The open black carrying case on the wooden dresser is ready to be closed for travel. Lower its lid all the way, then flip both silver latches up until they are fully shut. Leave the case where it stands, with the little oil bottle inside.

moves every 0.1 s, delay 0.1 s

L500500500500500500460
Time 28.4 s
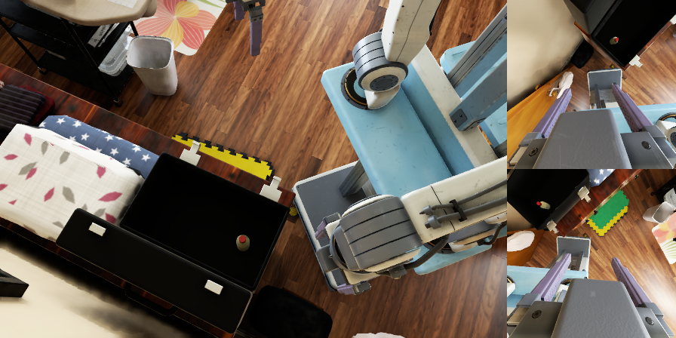C570 R498651375500600500466500594080e570597379 L532661267500600500466500594080e602597291

L496500500500499501460
L489500499500497502460
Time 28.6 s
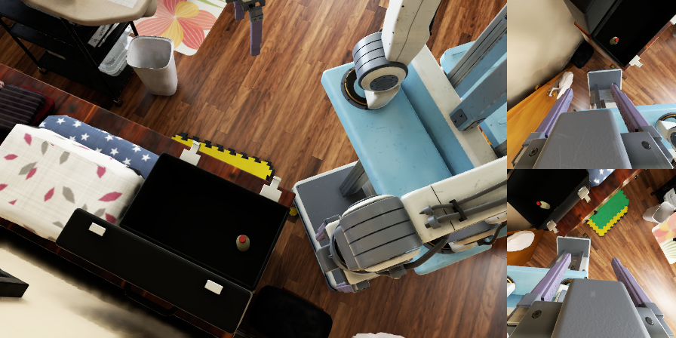C570 R498651375500600500466500594080e570597379 L532661267500600500466500594059e602597291

L474501497499494504460
L458503495499490507466
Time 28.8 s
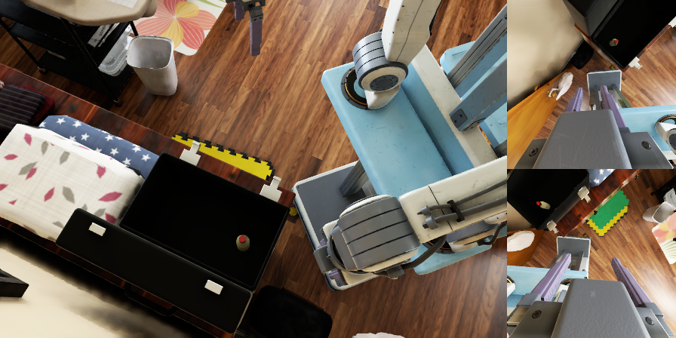C570 R498651375500600500466500594080e570597379 L531661267499600500465500594019e601597291

L444504493498487509500
L435504492498485511500
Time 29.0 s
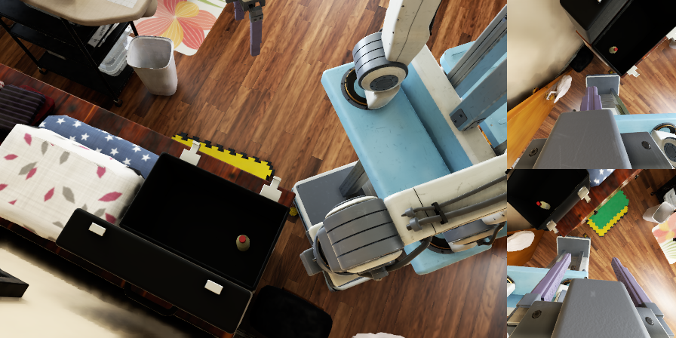C570 R498651374500600500466500594080e570597379 L524662266495600499459499591000e598597290

L430504492498484512500
L428504491498483512500
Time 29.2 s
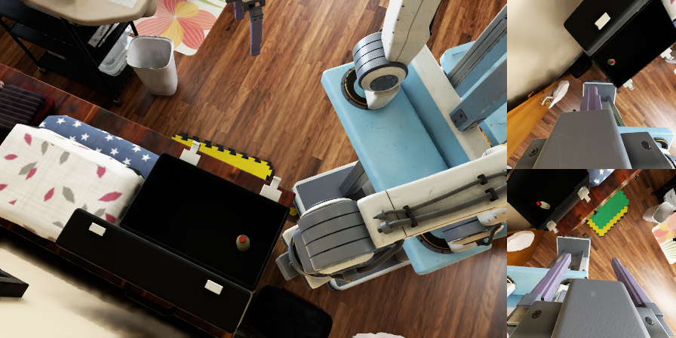C570 R498652374500600500466500594080e570597379 L513662264490599497452498588000e592598288

L427504491498483512500
L427504491498482513500
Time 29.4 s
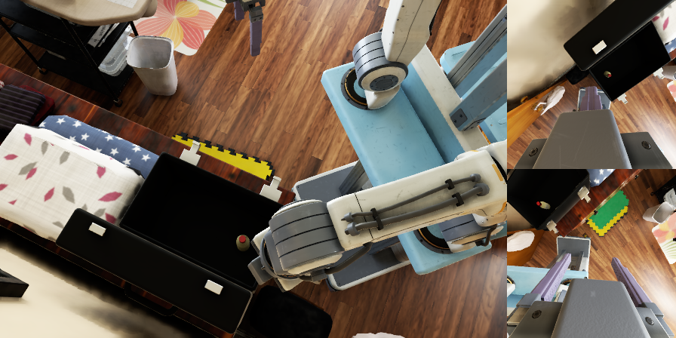C570 R498652374500600500466500594080e570597379 L504663263485599495446496584000e584599286

L427504490497483513500
L427504490497483513500
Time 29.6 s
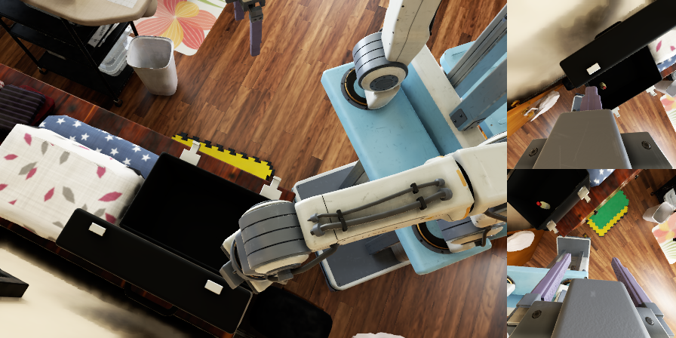C570 R498652374500600500466500594080e571597379 L490664262478597492437492577000e577602285

L427504490497483513500
L427504490498483513500
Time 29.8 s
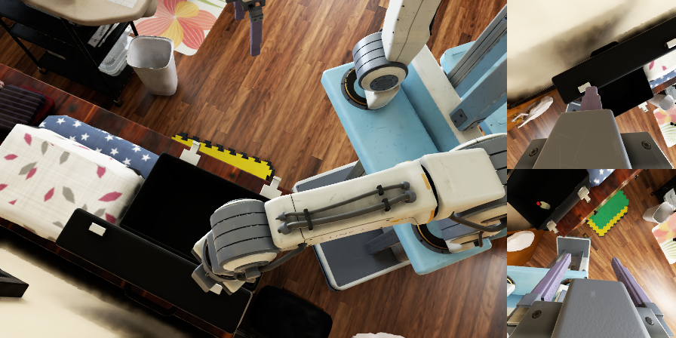C570 R498652374500600500466500594080e571597379 L478664260473595488430489571000e569605284

L429503490498483513500
L432503491498483512500
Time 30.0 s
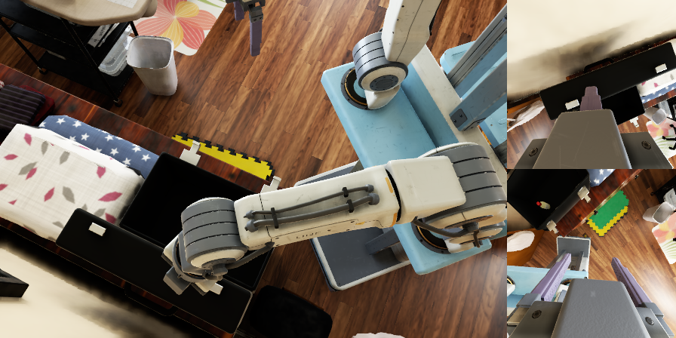C570 R498652374500600500466500594080e570597379 L466665258468593484425485564000e561609283

L442502492498486510500
L456502494498489508500
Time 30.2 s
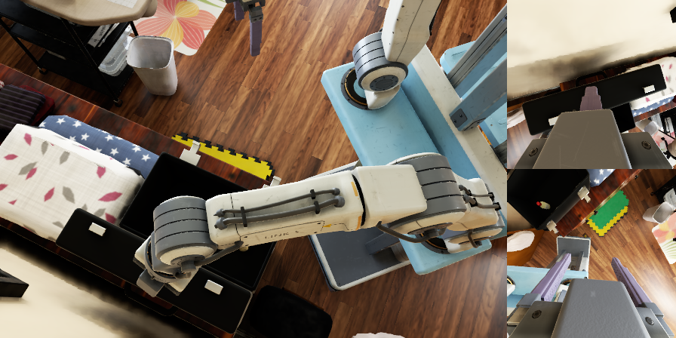C570 R498652374500600500466500594080e571597379 L458665257465591481421482559000e552615282

L472501496
L486500498499497504500
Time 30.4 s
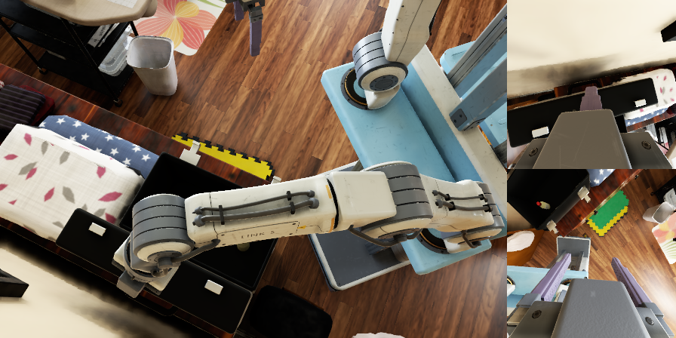C570 R498652374500600500466500594080e570597379 L449666256462589477418478552000e545622282

hold
hold
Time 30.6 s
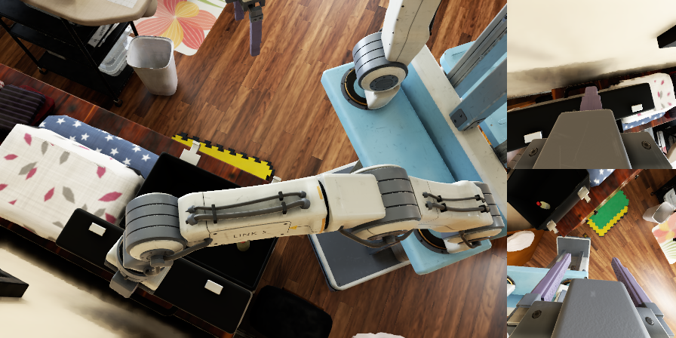C570 R498652374500600500466500594080e570597379 L446666256460589476417477551000e543625282

hold
hold
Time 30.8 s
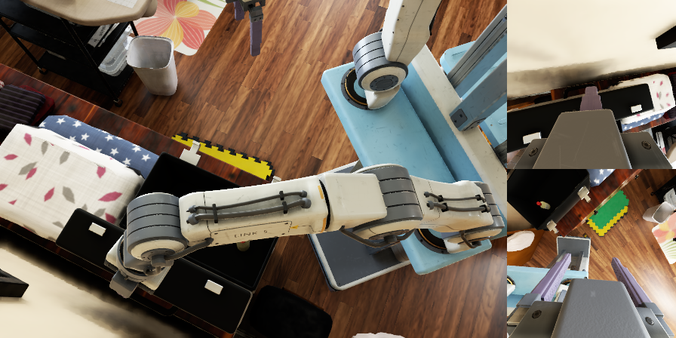C570 R498651374500600500466500594080e570597379 L446666256460588476417476551000e543624282

R497506499499499500460 L499507498
R493513498497497499460 L499516497
R485527496494493499460 L498529494
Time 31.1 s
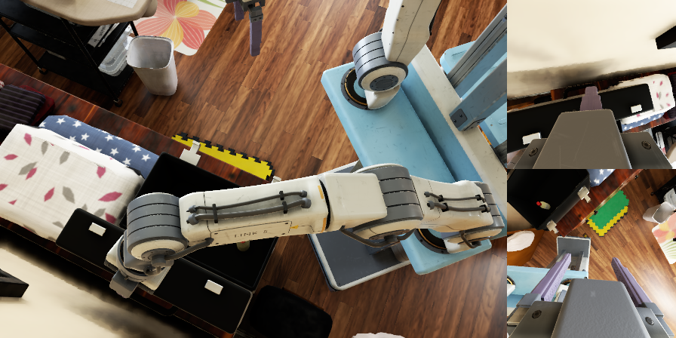C570 R498652374500600500466500594080e570597379 L446666256459588476417476551000e543624282

R478539494491489498460 L498536494
R472549493488487498460 L501532499
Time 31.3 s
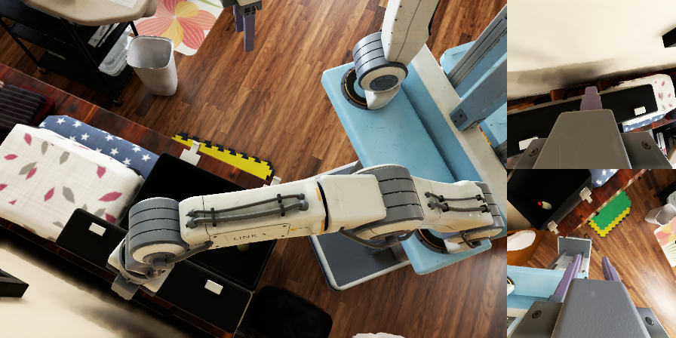C570 R496654374500600498465502594040e568597379 L446669255459588476417476551000e543624282

R468555492487485497500 L504521508
R467558492486485498500 L508506518
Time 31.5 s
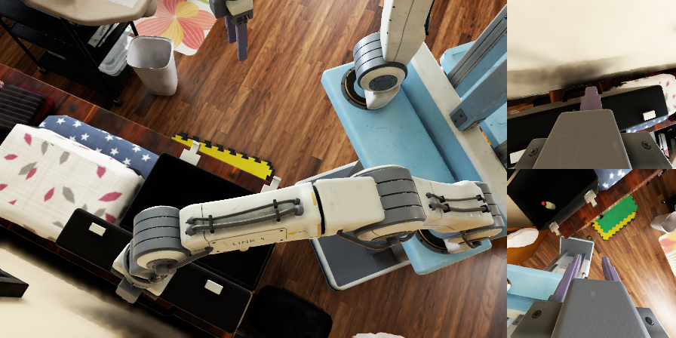C570 R493660373502600493459507591040e563598379 L446675254460588476417476551000e544624282

R467559491486485498500 L512496526
R467560491486485498500 L517493537
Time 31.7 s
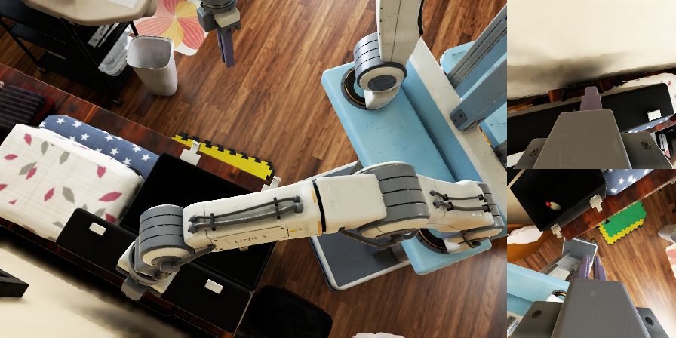C570 R486672371506599484450516585000e555599379 L446678256459588475417476551000e545622283

R467560492486485498500 L521492545
R467559492486485498500 L526495554501499498500
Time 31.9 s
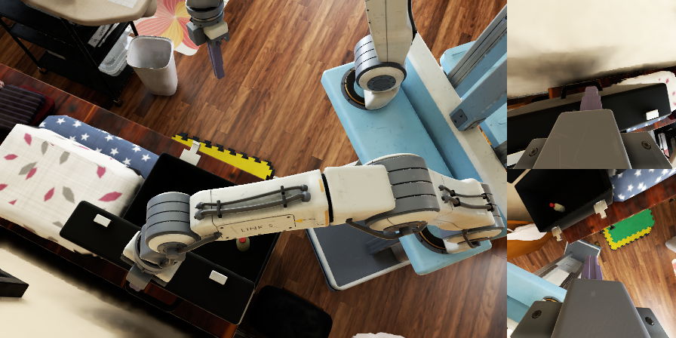C570 R481681370509597477443524579000e546601380 L449676260459588475418476551000e548619285

R467559492486485498500 L529498562500499497500
R467559492487485498500 L531505567500498494500
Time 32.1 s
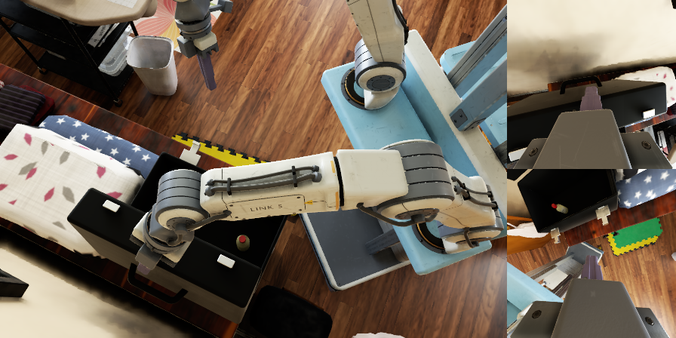C570 R477689369511595472438529573000e536606382 L451675266459588475418476551000e552616288

R467559492487486498500 L532512569499497492500
R467559491488487498500 L532520568499496490500
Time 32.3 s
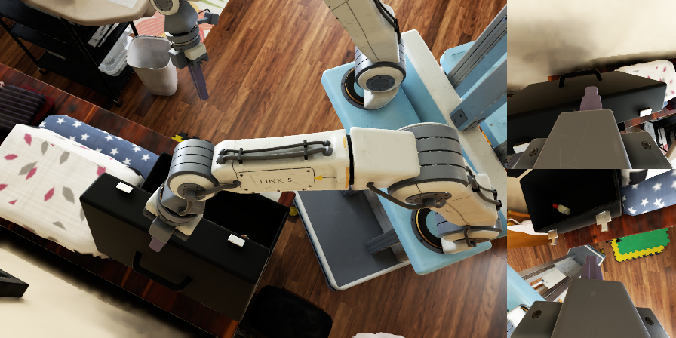C570 R470701367517592464432537563000e526612383 L457674278461588474417478550000e555613293

R468559491488487498500 L531527566499496489500
R469557491489488499500 L530534562499495488500
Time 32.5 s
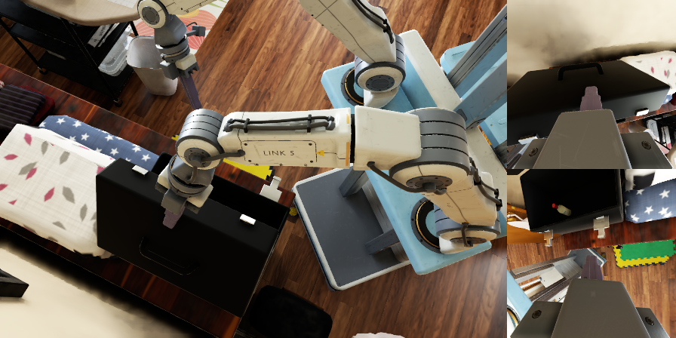C570 R465710366521589460428542555000e516620385 L462677289466590473415482549000e556612298

R471553492491490499500 L528541557499495488500
R476542494493492499500 L524544550499496489500
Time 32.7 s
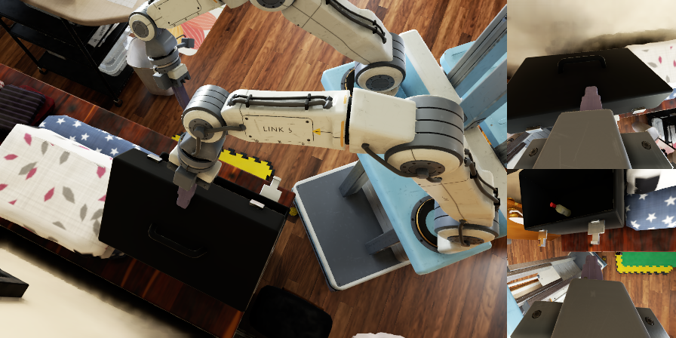C570 R459719364525586456425546547000e507629386 L467682300472592472412488547000e556613302

R483530495495494500500 L520544542499497491500
R491518497 L516541533499498494500
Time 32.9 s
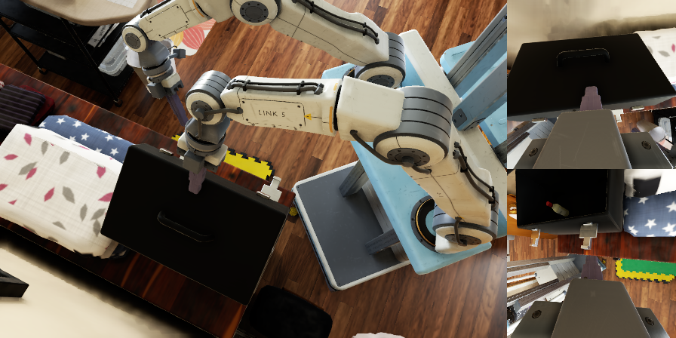C570 R456726363528584454423548542000e501639386 L470687306477593471411493545000e553616307

L513538526499499496500
R499503499499500500500 L510532519
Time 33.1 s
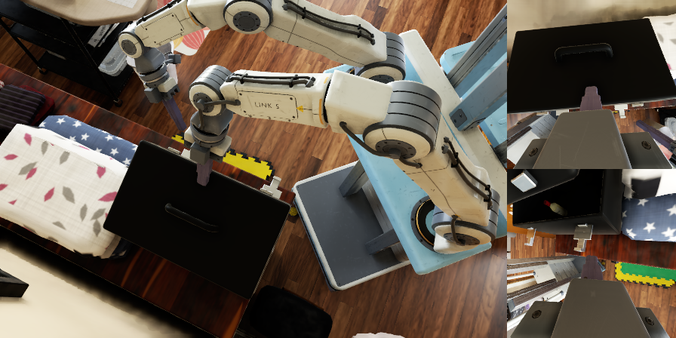C570 R453731363530583452422550537000e499644386 L474696314483594469410498543000e552618310

L507527514
R500500500 L505522511
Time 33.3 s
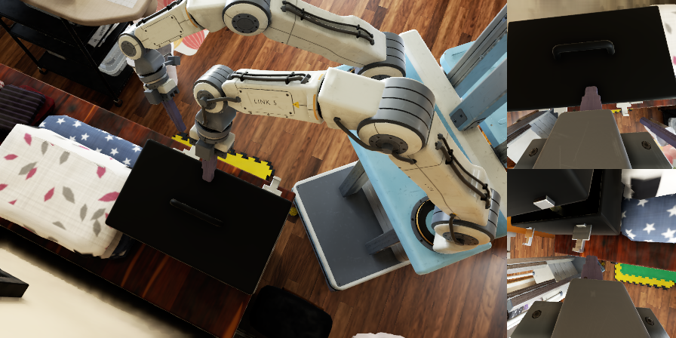C570 R453732363530583452422550537000e498644386 L475700317485594469410499543000e551620312

L504518508
L503515505
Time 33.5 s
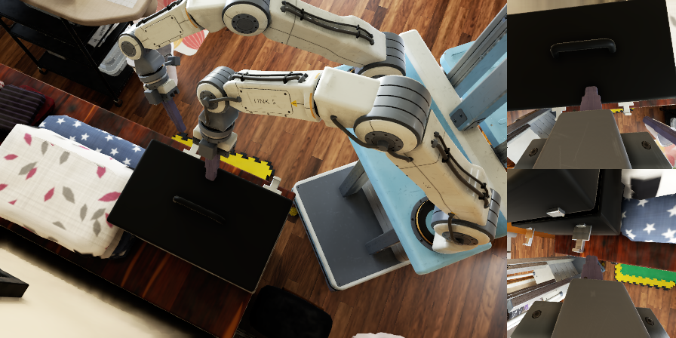C570 R453732362530582452422550537000e498645387 L476705320485594468410500543000e550621314

L502513503
hold
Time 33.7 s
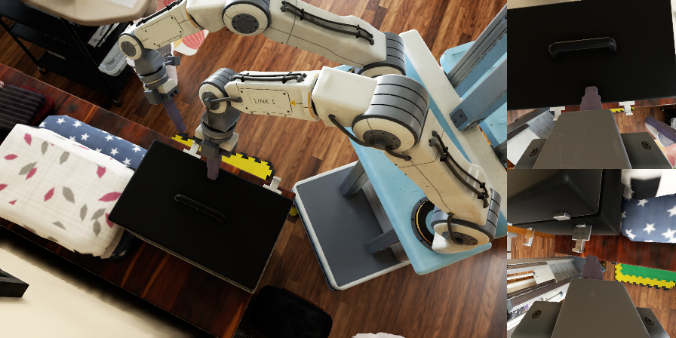C570 R453732362530582451422550537000e498645387 L477708321485594469410500543000e550621314

hold
hold
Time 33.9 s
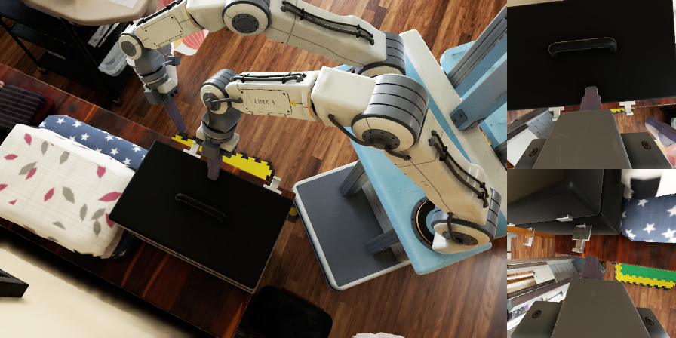C570 R453732363530582451422550537000e498645387 L477709321485594469410500543000e549622314

hold
L503499502501500497500
L507492505500499495500
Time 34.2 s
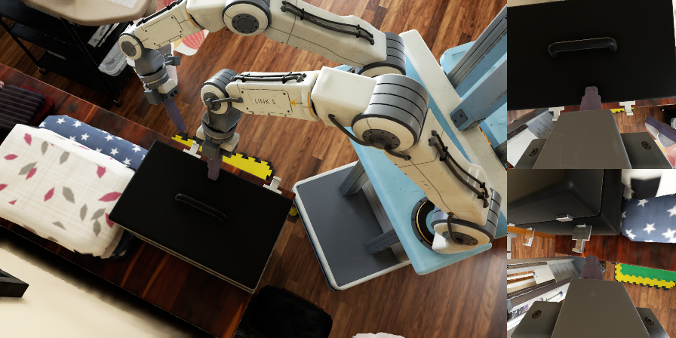C570 R453732362530582452422550537000e498645387 L477709321485594468410500543000e549622315

L518485514500499489500
L529480523499498484500
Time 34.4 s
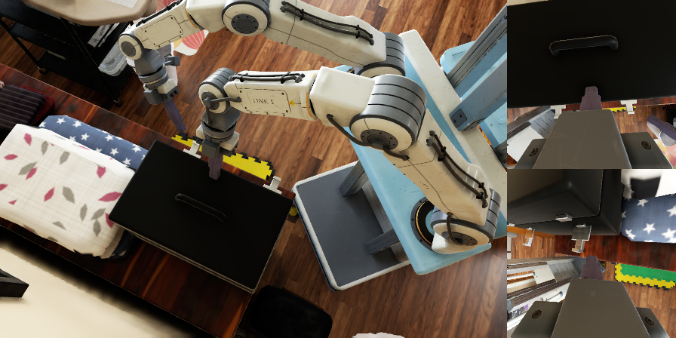C570 R453732362530582452422550537000e498645387 L478709321487594469410502543000e549622315

L540491530499498479500
L546507533499498476500
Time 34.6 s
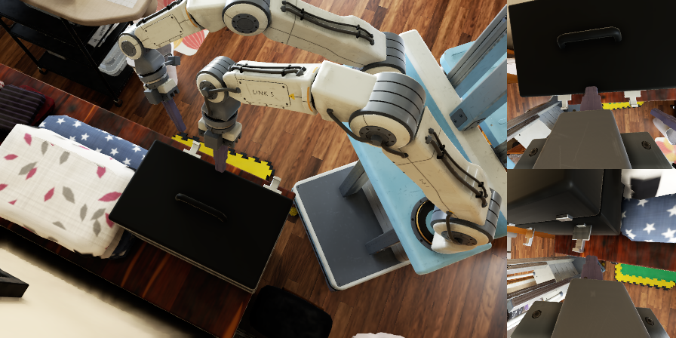C570 R453732363530582452422550537000e498645387 L483705326497595468410511542000e549623316

L547528529499498476500
L544544522498498476500
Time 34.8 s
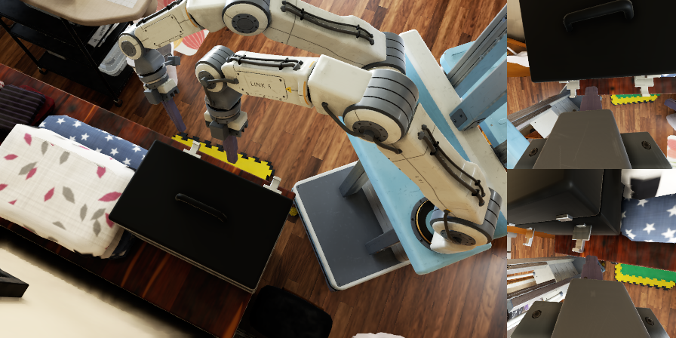C570 R453732363530582452422550537000e498645387 L491706331510594467412523540000e548625319

L538555513498498478500
L531558506499498481500
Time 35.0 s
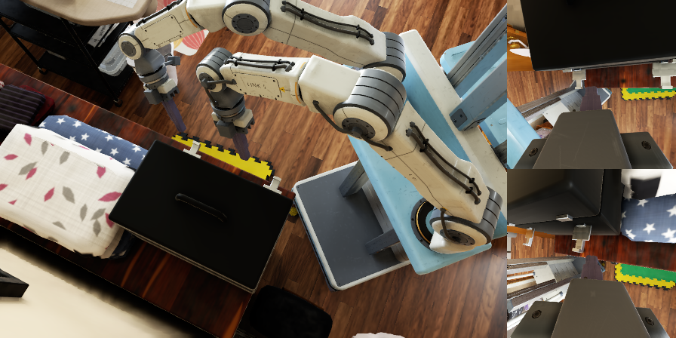C570 R453732362530582452422550537000e498645387 L498714334522592466415535539000e545630322

L523550502499498485500
L516537501500499490500
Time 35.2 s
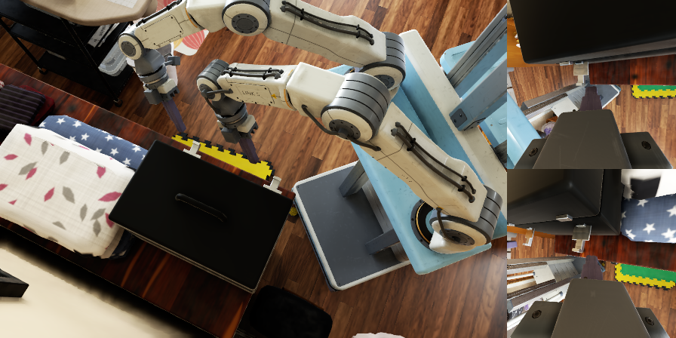C570 R453732362530582452422550537000e498645387 L502723335532588466419544538000e542636325

L509522500500499494500
hold
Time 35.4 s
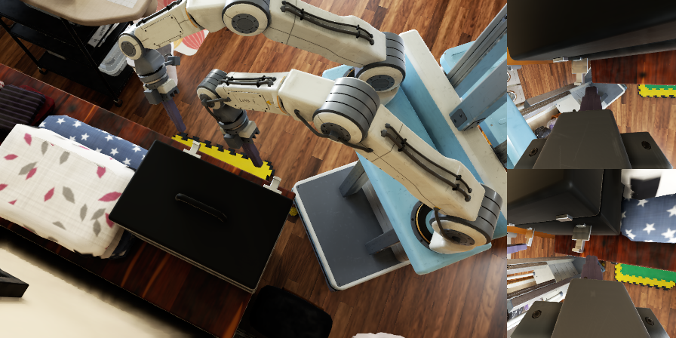C570 R453732363530582452422550537000e498645387 L505729335537586466421549537000e539640326

hold
hold
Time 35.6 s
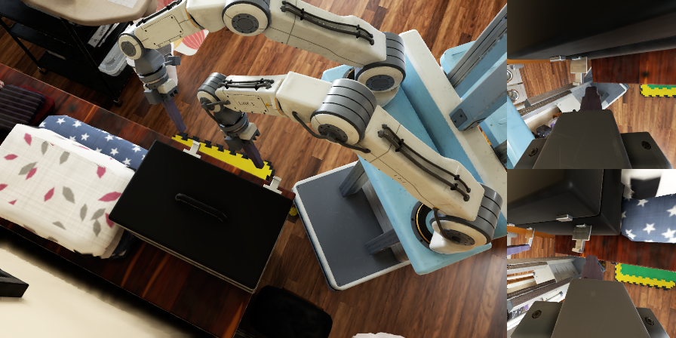C570 R453732363530582452422550537000e498645387 L506730335539586466422550537000e539642326

L500500500
hold
R501503498 L501503499
R503508495 L504509496
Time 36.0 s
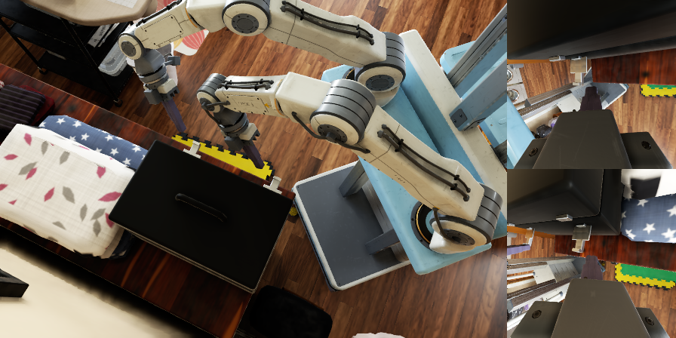C570 R453732363530582452422550537000e498645387 L506731335539586466422550537000e538642326

R507518489 L509519492
R511530482 L515531487
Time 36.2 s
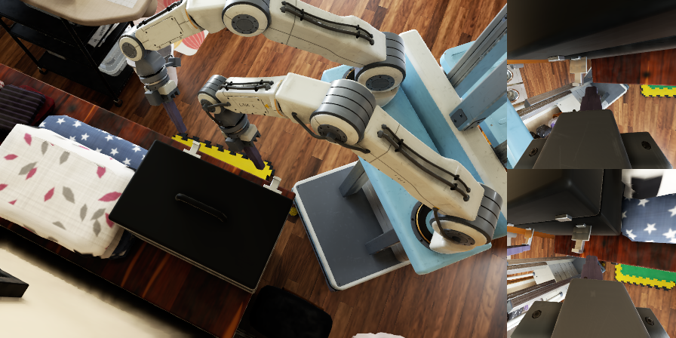C570 R453733362530582451422550537000e498645386 L506731335539586466422550537000e538642326

R513535479 L518537485
R513535480 L517537485
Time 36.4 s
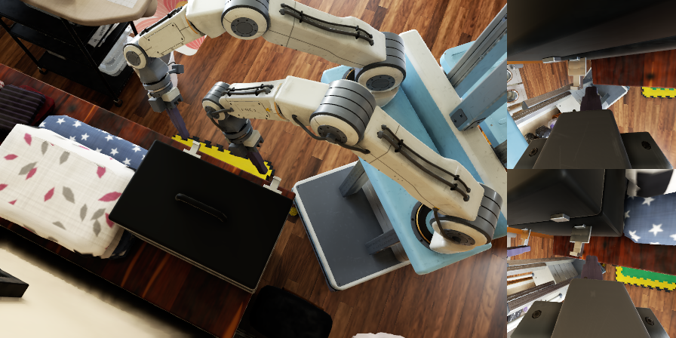C570 R454737360530582451422550537000e498645385 L508736333539586466422550537000e538642326

R512525484 L515527488
R511511489 L513512491
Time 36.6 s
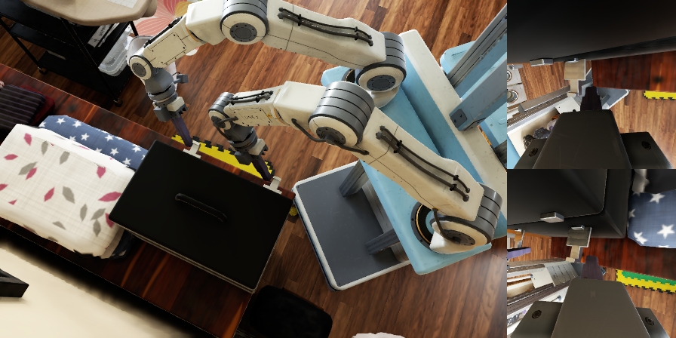C570 R457744355530582451422550537000e497647383 L511743330539586466422550537000e538643326

R508496493 L509497494
R505485496 L505485497
